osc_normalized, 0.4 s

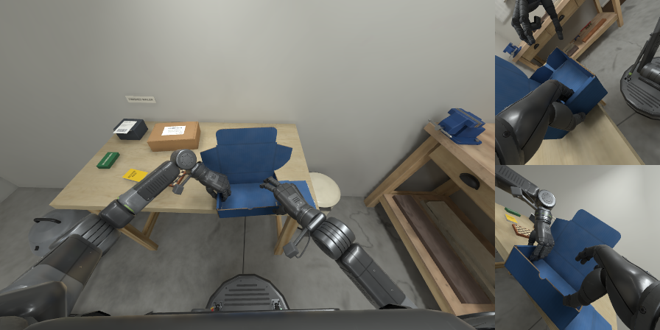R 361 -82 990, 49 35 -80, 71 38 60, 80, tips 15 -1 125, 23 94 126, 6 94 125, -10 41 66, -21 39 60. L 423 105 889, 0 -1 -100, 18 98 -1, 5, tips 16 -37 124, 21 -58 125, 4 -55 124, -12 -52 121, -27 -54 109. Base. Head -1 48. Camera 70 -1 1481, 67 -1 -74, -2 -100 0

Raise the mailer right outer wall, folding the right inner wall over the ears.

[-0.020, -0.372, -0.010, 0.566, 0.045, -0.216, -0.67, 0.000, 0.000, 0.000, 0.000, 0.000, 0.000, 0.000, 0.000, 0.000, 0.000, 0.000, 0.000, 0.000, 0.000, 0.000, -0.007, -0.004, 0.004, 0.002, -0.002, -0.037, 1.00, 0.000, 0.000, 0.000, 0.000, 0.000, 0.000, 0.000, 0.000, 0.000, 0.000, 0.000, 0.000, 0.000, 0.000, 0.000, 0.000, 0.000, 0.000, 0.000, 0.000]
